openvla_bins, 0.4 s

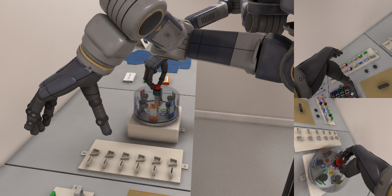R 37 -54 1043, -2 89 45, -86 22 -47, 20, tips 10 30 123, 23 71 126, 5 58 122, -10 43 56, -22 42 51. L -129 49 468, -1 90 44, 98 9 -16, 96, tips 15 12 123, 21 -106 124, 4 -106 125, -13 -107 122, -28 -104 102. Base. Camera 612, 1 -90 -44

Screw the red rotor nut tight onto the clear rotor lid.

134 96 117 128 121 125 221 130 108 129 128 143 127 129 153 129 128 127 132 128 126 132 128 128 127 128 128 128 255 128 128 128 128 128 128 128 128 128 128 128 128 128 128 128 128 128 128
